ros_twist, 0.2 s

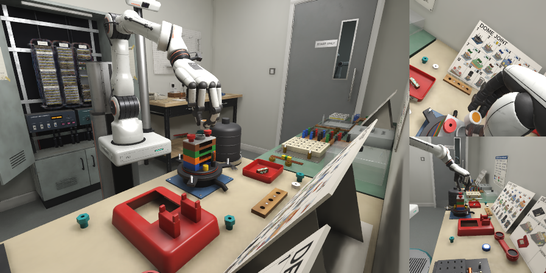R 613 58 217, 3 2 -100, 100 7 3, 21, tips 21 43 177, 34 85 179, 9 85 178, -14 61 80, -31 59 72. Base. Camera 1123 -361 361, -74 61 -29, 63 77 1

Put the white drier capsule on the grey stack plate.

twist: {linear: {x: -0.065, y: -0.032, z: -0.043}, angular: {x: 0.03, y: -0.02, z: 0.21}}
gripper: {position: 0.006}
thumb: {thumb_x: 0.000, thumb_y: 0.000, thumb_z: 0.000}
index: {index_x: 0.000, index_y: 0.000, index_z: 0.000}
middle: {middle_x: 0.000, middle_y: 0.000, middle_z: 0.000}
ring: {ring_x: 0.000, ring_y: 0.000, ring_z: 0.000}
little: {little_x: 0.000, little_y: 0.000, little_z: 0.000}
cmd_vel: {linear: {x: 0.000, y: 0.000}, angular: {z: 0.00}}
